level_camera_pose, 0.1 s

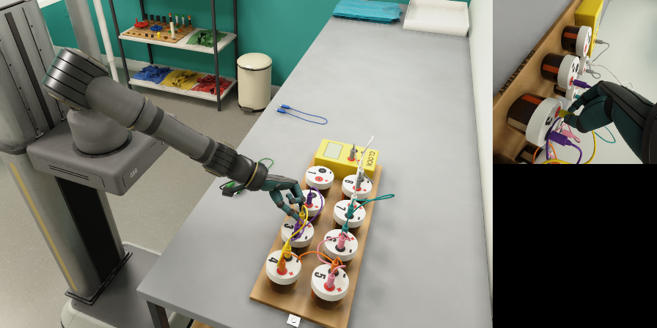R 112 631 596, 50 60 -63, 79 -2 61, 0, tips 13 32 103, 15 49 105, 6 37 53. Base. Camera 730, -1 63 78, 100 1 0
R528658399550560437579498561000t500500500i500500500m500500500 B500500500

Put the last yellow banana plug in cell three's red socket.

R528658399549560437579498561000t502511496i501488495
